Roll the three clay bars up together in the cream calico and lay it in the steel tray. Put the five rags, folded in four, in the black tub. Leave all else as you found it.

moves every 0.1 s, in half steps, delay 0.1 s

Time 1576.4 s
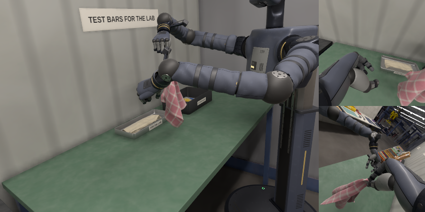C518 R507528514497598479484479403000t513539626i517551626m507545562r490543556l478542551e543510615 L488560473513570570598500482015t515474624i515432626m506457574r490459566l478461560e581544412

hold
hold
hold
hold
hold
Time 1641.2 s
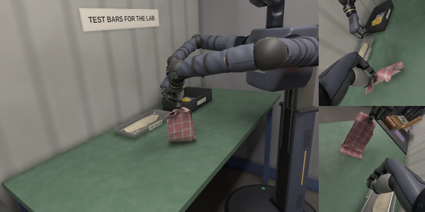C518 R510590557500600500461500408000t514538624i518549625m507544572r490541564l478540558e561520642 L514579490497600503515504401000t515463625i517448626m507455563r490457556l478458551e577520415

R494486515500494500500 L484438512500498503500
R492486516500492500500 L478438511501496504500
R490486517500490500500 L476436511501492504500
R489484516500490500500 L472436513501490504500
R490484517500492500500 L471440514502490506500e494466519
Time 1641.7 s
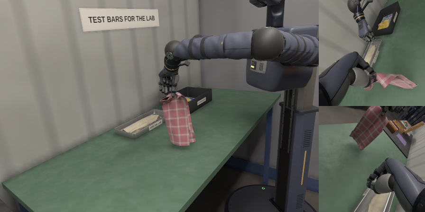C518 R508586561500600500468500405000t514539624i518550625m507544572r490541564l478540558e563521644 L509562493493600503519504402000t515463625i517448626m507455563r490457556l478458551e576513418

R490486517500492500500t501503498 L470444513502488506500
R492486516500490500500i500502500 L470448510502488506500
R494488515500490500500t500502499i500503501 L469452508502488506500
R492488513500490500500t500495500i499511502m500500501r500500501 L465458506502486506500
R491490512500490500500t500485501i499520502m500500502r500500502l500500501 L462462503502486506500
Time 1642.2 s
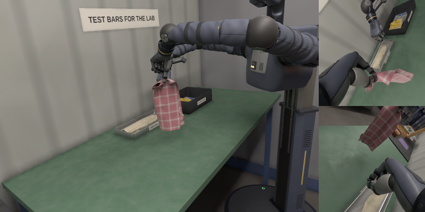C518 R506582565500600500477500403000t514538624i518550625m507544572r490541564l478540558e564521644 L501547497488599504529507404000t514463625i517448626m507455563r490457556l478458551e574505423

R493490510500488500500t501482500i498521500 L461464502502486506500
R496492511500490500500i498517499 L463468498502486503500e494480522
R496494508500492500500t500494500i498507499l501499501 L470474497502488503500e493486518
R496496508500494500500t500499500i499501499 L478480497501492504500e496494511
L489490498500496503500e498494507
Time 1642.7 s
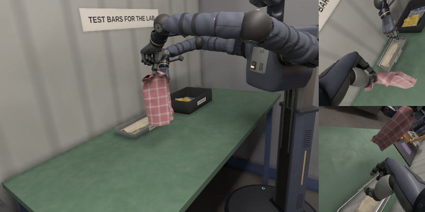C518 R504580568500600499486499401023t515521624i516574626m507544574r490541566l478539559e563522644 L491538497484599504540510409000t514463625i517448626m507455563r490457556l478458551e572501429

hold
Rt500501500i500499500
hold
hold
hold
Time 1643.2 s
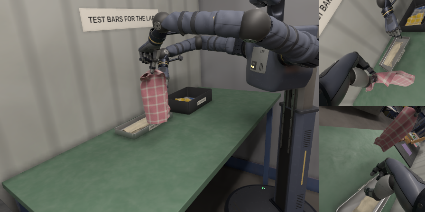C518 R504580569500600500487500401022t515521624i515572626m507544574r490541566l479539560e563522644 L489537497483598503542510410000t514463625i517448626m507455563r490457556l478458551e571501430

hold
B500500498
B500500492
B500500482
B500500472
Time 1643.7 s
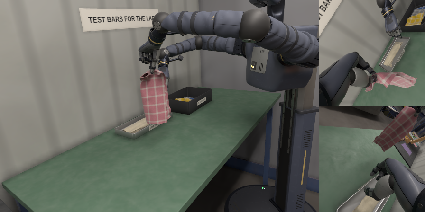C518 R504579570500600500486500401021t515522624i515572626m507544574r490541566l479539560e564522645 L489537498483598504541511409000t514463625i517448626m507455563r490457556l478458551e571501430

R501500504 L499500506 B500500463
B500500454
L501500504 B500500446
B500500440
R501500502 B500500434
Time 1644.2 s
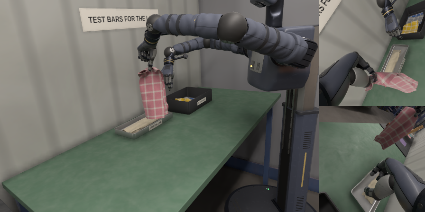C518 R512580590500600500472500404021t515522624i515572626m507544574r490541566l479539560e582522655 L486537521484598506527511404000t514463625i517448626m507455563r490457556l478458551e557501443

B500500429
L501498502 B500500424
R503498500 B500500421
R503498500 B500500419
L503498500 B500500419
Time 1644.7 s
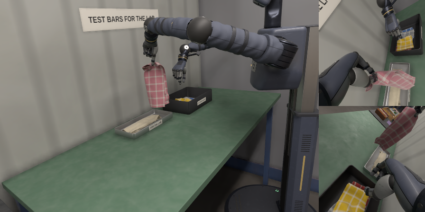C518 R533580624500600500447500415021t515522624i515572626m507544574r490541566l479539560e619522667 L490537565486598510500510401000t515463625i517448626m507455563r490457556l478458551e536501470

B500500419
B500500420
B500500423
B500500427
B500500432
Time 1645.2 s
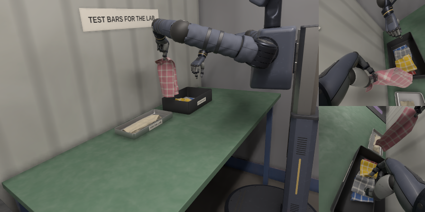C518 R566579653499600500424499435021t515522624i515572626m507544574r490541566l479539560e661522669 L508537609489598514471510405000t515463625i517448626m507455563r490457556l478458551e524501504

B500500437
L498500497 B500500444
R499500498 B500500451
B500500460
B500500469
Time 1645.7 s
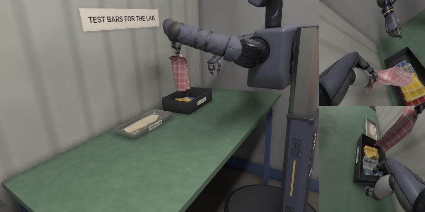C518 R597580667499600500411499454021t515522624i515572626m507544574r490541566l479539560e692522661 L529537638493598516450510414000t515463625i516448626m507455563r490457556l478458551e521501532

L498500497 B500500478
R496498498 B500500487
L496500495
R496500498 L498500497
hold
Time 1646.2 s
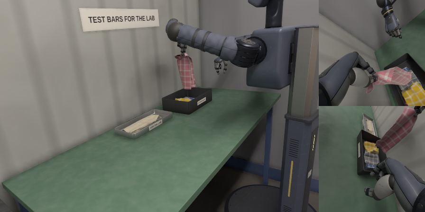C518 R606579670499600500408499460021t515522624i515572626m507544574r490541566l479539560e702522657 L537537646494598517444510418000t515463625i516448626m507455563r490457556l478458551e521501541

hold
hold
hold
hold
hold
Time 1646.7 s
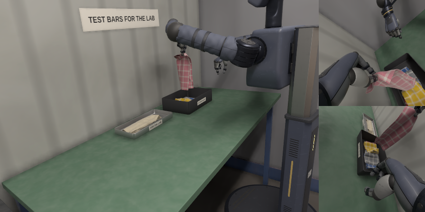C518 R606580670499600500408500460021t515522624i515572626m507544574r490541566l479539560e701522657 L537537645494598517444510418000t515463625i516448626m507455563r490457556l478458551e521501541

hold
hold
hold
hold
hold
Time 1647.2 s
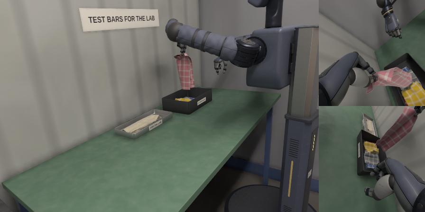C518 R606580670500600500408500460021t515522624i515572626m507544574r490541566l479539560e701522657 L537537645494598517444510418000t515463625i516448626m507455563r490457556l478458551e521501541

hold
hold
hold
hold
hold
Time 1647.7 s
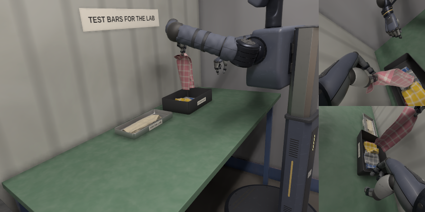C518 R606580670500600500408500460021t515522624i515572626m507544574r490541566l479539560e701522657 L537537645494598517444511418000t515463625i516448626m507455563r490457556l478458551e521501541

hold
hold
hold
hold
hold
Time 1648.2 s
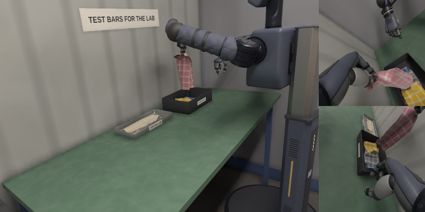C518 R606580670500600500408500460021t515522624i515572626m507544574r490541566l479539560e701522657 L537537645494598517444511418000t515463625i516448626m507455563r490457556l478458551e521501541

hold
hold
hold
hold
hold
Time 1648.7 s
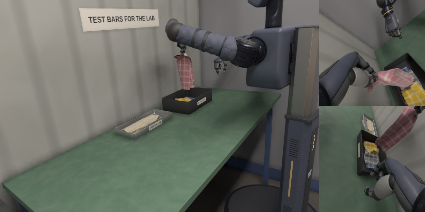C518 R606580670500600500408500460021t515522624i515572626m507544574r490541566l479539560e701522657 L537537645494598517444511418000t515463625i516448626m507455563r490457556l478458551e521501541

hold
hold
hold
hold
hold
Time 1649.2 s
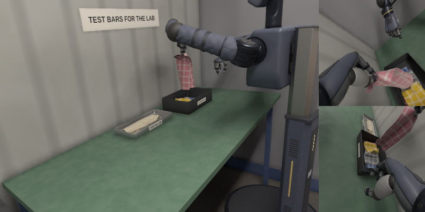C518 R606580670500600500408500460021t515522624i515572626m507544574r490541566l479539560e701522657 L537537645494598517444511418000t515463625i516448626m507455563r490457556l478458551e521501541

hold
hold
hold
hold
hold
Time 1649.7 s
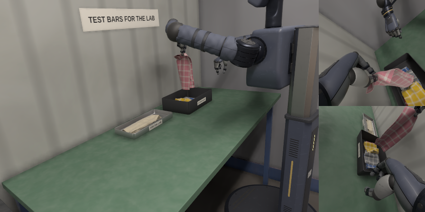C518 R606580670499600500408500460021t515522624i515572626m507544574r490541566l479539560e701522657 L537537645494598517444511418000t515463625i516448626m507455563r490457556l478458551e521501541

hold
hold
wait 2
L493508490500498500500
R502500499 L486518481499496498500
L481526472496494498500t501487496i502511496
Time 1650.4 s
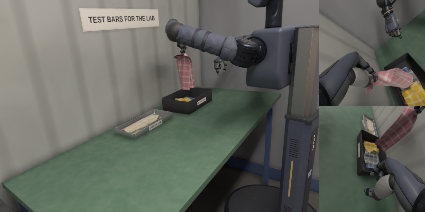C518 R606580670499600500408500460021t515522624i515572626m507544574r490541566l479539560e701522657 L536537645494598517444510418000t515463625i516448626m507455563r490457556l478458551e521501540

R502500499 L479528468496492498500
R503500498 L477530470496492498500
L478532471496492498500t501485496i502512496
R503498498 L485532476499492498500
R504498499 L491530484499494498500e493502480
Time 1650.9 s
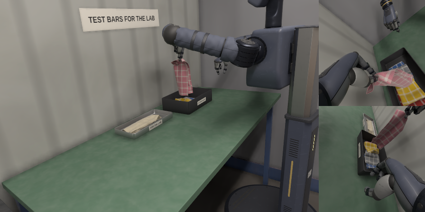C518 R607580669499600500408500460021t515522624i515572626m507544574r490541566l479539560e702522657 L531545637495599513450509414000t515463626i517449625m507455563r490457556l478458551e517504532

L497528492500494500500
R502500499 L500526500500494500500
R503502498 L503526500500494500500
R504500499 L504526502500496500500
R504500499 L502524503500496500500
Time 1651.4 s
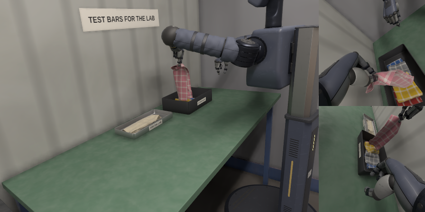C518 R607580669499600500408500460021t515522624i515572626m507544574r490541566l479539560e703522657 L530553635495599512456509411000t515463626i517448626m507455563r490457556l478458551e515505529

R503498498 L504522505
R503500498 L509516508500498500500
R504500499 L514514515
R506500498 L517512522
R506500498 L519512526
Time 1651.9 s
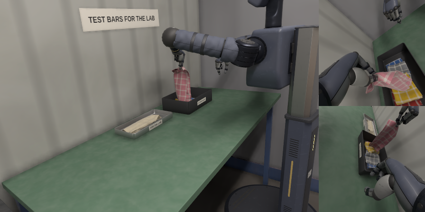C518 R608580669499600500408500460021t515522624i515572626m507544574r490541566l479539560e704522657 L532559637494599512458509410000t515463626i517448626m507455563r490457556l478458551e515507532

R504500499 L522510529e514496532
R503500498 L522510529
R503498498 L520510527
R503498498 L521512524
R503500498 L519510526501502502500
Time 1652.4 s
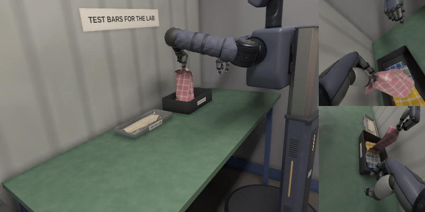C518 R610580668499600500408500460021t515522624i515572626m507544574r490541566l479539560e705522656 L537562644494599512458508410000t515463626i517448626m507455563r490457556l478458551e519507540

R504500499 L518510524
R504500499 L521512524500502500500
R503500498 L519514526500504500500
R503500498 L518514524
L518514524500502500500
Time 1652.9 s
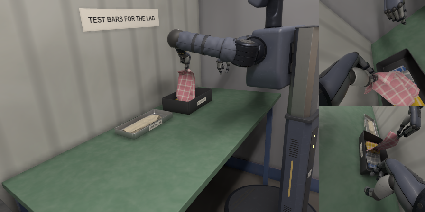C518 R611580668499600500408500460021t515522624i515572626m507544574r490541566l479539560e706523656 L542565651494599512456508411000t515463626i517448626m507455563r490457556l478458551e522510547

R503500498 L518516524502502499500e515508526
R504500499 L518518524502504499500
R504500499 L518522524500504500500
R503500498 L518526524500504500500
R503500498 L518526524501504502500
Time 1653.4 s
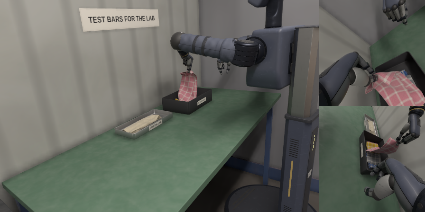C518 R611580668499600500408500460021t515522624i515572626m507544574r490541566l479539560e707523655 L547570658495599512453509412000t515463626i517448626m507455563r490457556l478458551e526513554

R503498498 L517528522
R503498498 L516528521500502500500
R503500498 L514528519500504500500
L514530519
R502500499 L514532519502504499500
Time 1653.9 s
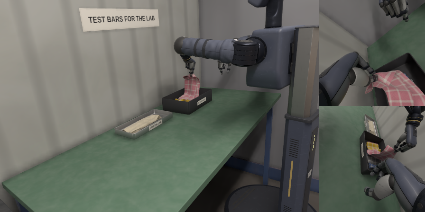C518 R612579667499600500408500460021t515522624i515572626m507544574r490541566l479539560e708523655 L552578664495599513450508414000t515463626i517448626m507455563r490457556l478458551e530520561

L513534518
R502500499 L513536518502502499500e518522521
R503500498 L512534516503502500500
L511532514
L508526511502502499500
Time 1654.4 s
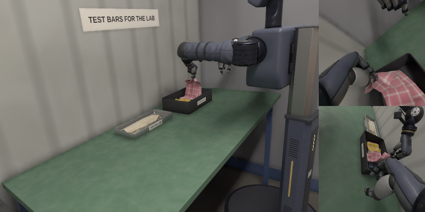C518 R613580667499600500408500460021t515522624i515572626m507544574r490541566l479539560e708523655 L556587669496599514448510415000t515463626i517448626m507455563r490457556l478458551e535526566

L506520508
R500498500 L502510503
L501504502
hold
hold
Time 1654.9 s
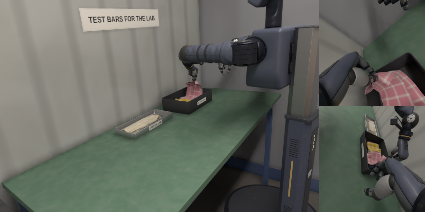C518 R613579667500600500408500460021t515522624i515572626m507544574r490541566l479539560e708523655 L557592671497599514447511416000t515463626i517448626m507455563r490457556l478458551e537531568

hold
hold
R508502504 L500484497t501485495i502513495
R513502508 L498468494498500501500t501484495
R518502511 L497456492
R522502513 L498450491
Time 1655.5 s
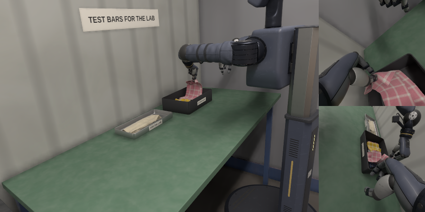C518 R614580668499600500408500460021t515522624i515572626m507544574r490541566l479539560e710523654 L557588671496599514447510416000t515462626i516447626m507455563r490457556l478458551e536528567

R524502515 L497444492498500501500
R523502518 L497442492e497460492
R525502516 L498442491e497458492
R528504517499498498500 L498442491
R528504517 L498440491
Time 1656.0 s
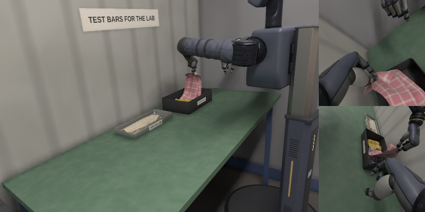C518 R621580672499600500408500460021t515522624i515572626m507544574r490541566l479539560e713524652 L556574669496599513447509416000t515461625i516447626m507455563r490457556l478458551e535519565

R528506517500498500500 L498436491
R529506518 L500432490
R530508517500498500500 L502430489
R530508517 L503430490e505462494
R530508517500498500500 L503436490e508462497
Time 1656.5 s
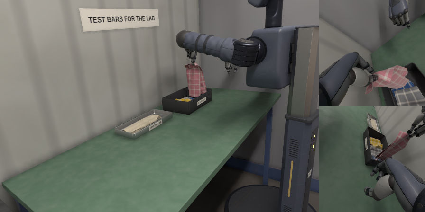C518 R629582677500600500409499459021t515522624i515572626m507544574r490541566l479539560e717526650 L556556666496599513447509416000t515461625i516447626m507455563r490457556l478458551e534510562

R532510516502496499500 L506446491e506468495
R531512514502496499500 L508456491
R528512511500496500500 L516466488
R530510510500496500500 L525474486499500498500
R530510510500496500500 L539478486
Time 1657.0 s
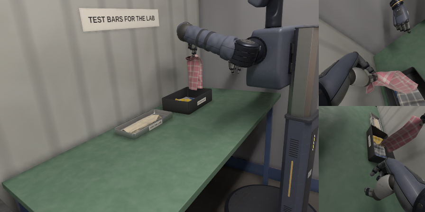C518 R637585681500600500410500456021t515522624i515572626m507544574r490541566l479539560e720527649 L558543664496599513447509416000t515461625i516447626m507455563r490457556l478458551e535502560

R530512507500496500500 L552482483499502498500
R529514506500494500500 L562484479499502498500e508470491
R526512505500494500500 L566486478498500497500
R522510503 L566490478498500497500
R518508501499496498500 L564496479498500497500
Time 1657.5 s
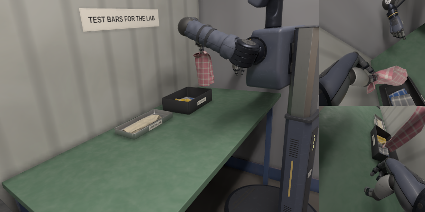C518 R645588683499600500412499452021t515522624i515572626m507544574r490541566l479539560e723528647 L572538659497599512447509416000t515461625i516447626m507455563r490457556l478458551e537495558

R512508499 L563500480498500497500
R507508500500496500500 L564506482498500497500e518476501
R507506500 L568512481498502497500e521476504
R509506498500498500500 L573518480498502497500
R506506498 L573522480496500495500
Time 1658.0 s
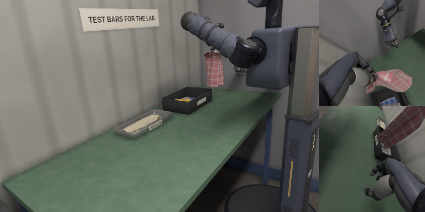C518 R648590683500600500414499449021t515522624i515572626m507544574r490541566l479539560e723529646 L590538653500600510447508416000t515461625i516447626m507455563r490457556l478458551e541489558

R504504499502498499500 L571526482496500495500
R504504499 L565528484498500497500
R503502498500498500500 L561530484498500497500
R503502498 L549530486
L539530488497500500500e514508515
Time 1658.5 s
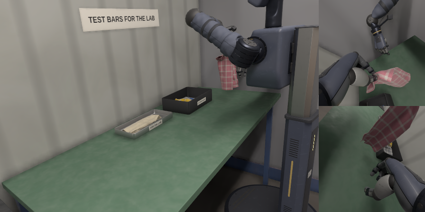C518 R650592683500600500415500448021t515522624i515572626m507544574r490541566l479539560e724529646 L609546649503600507447508416000t515461625i516447626m507455563r490457556l478458551e548486561

L530530490e505520516
L524532492e499524516
L518534494e496526515
L515538494498500501500e496530515
L514540495e495534516
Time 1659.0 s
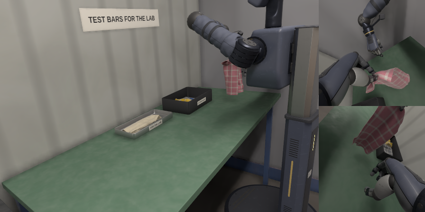C518 R650592683500600500415500448021t515522624i515572626m507544574r490541566l479539560e724529646 L617554646503600506447507415000t515461625i516447626m507455563r490457556l478458551e549491565

L514538495e494534515
L508522497
hold
hold
hold
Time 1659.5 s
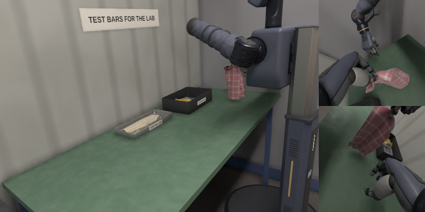C518 R650592683500600500415500448021t515522624i515572626m507544574r490541566l479539560e724529646 L620562645503600505447505415000t515461625i516447626m507455563r490457556l478458551e548497568

hold
hold
hold
hold
L503516498e495520506
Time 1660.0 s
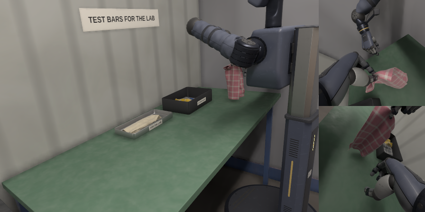C518 R650592683500600500415500448021t515522624i515572626m507544574r490541566l479539560e724529646 L620562645503600505447506415000t515461625i516447626m507455563r490457556l478458551e548497568

L505532496e490538510
L502536493e487544510
L496534488e481544504
R499502498 L493532480e476542498
L489530476e472542493
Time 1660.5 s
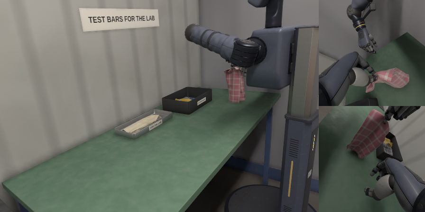C518 R650592683500600500415500448021t515522624i515572626m507544574r490541566l479539560e724529646 L620569644503600505447505415000t515461625i516447626m507455563r490457556l478458551e545506570

R498502497 L484530472
R496502495 L481530472
R496504495 L481532472
R498504497 L481532472
R496504495 L481532472
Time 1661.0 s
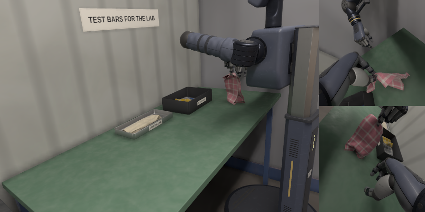C518 R649593682500600500415500448021t515522624i515572626m507544574r490541566l479539560e724529646 L616577637503600505447506415000t515461625i516447626m507455563r490457556l478458551e538513567

R494504492 L481534472498500501500
R490504487500498500500 L480536470
R488504484 L477536470
R485504484 L477538470
R483506480500498500500 L477538470
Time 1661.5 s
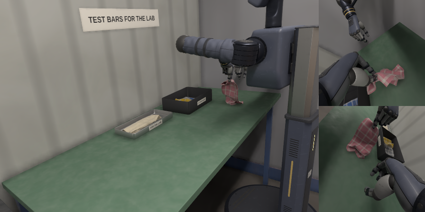C518 R647594680500600500415500447021t515522624i515572626m507544574r490541566l479539560e724529646 L610587629502600504447505415000t515461625i516447626m507455563r490457556l478458551e532518562

R482506479 L479538468
R482506479500498500500e497494502 L476538468e480520477
R482506479e495492504 L477536470
R482504479500498500500 L477536470
R483506478 L480534470
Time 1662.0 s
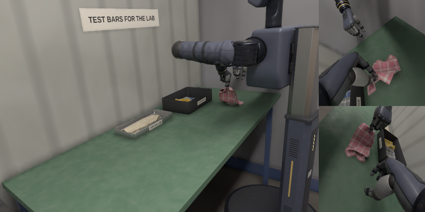C518 R642596674500600500416500446021t515522624i515572626m507544574r490541566l479539560e723529647 L604597621502600504447505415000t515461625i516447626m507455563r490457556l478458551e526524556

R482506479500498500500t500503501i499495500 L478534471
R483506480t500504501 L480532473
R484506479500498500500t500504500i500494500 L481532472
R484508479t500506500i500493500 L480534470502500499500
R483508480501496502500t500506500i501493500 L478532471
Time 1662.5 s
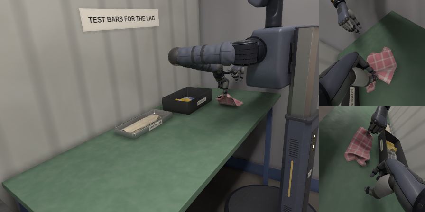C518 R638598669500600500417500444016t515525625i515567626m507544574r490541566l479539560e721529648 L599606613503600504447505415000t515461625i516447626m507455563r490457556l478458551e521532549

R482506479t500505500i501493500 L480532473502500499500
R483506480500498500500t500505500i501493500 L480530473503502498500
R484506482t500505500i501494500 L481530474
R485506484500498500500t500505500i501493500 L483528478503500498500
R488506487t500506499i501494499 L487524480
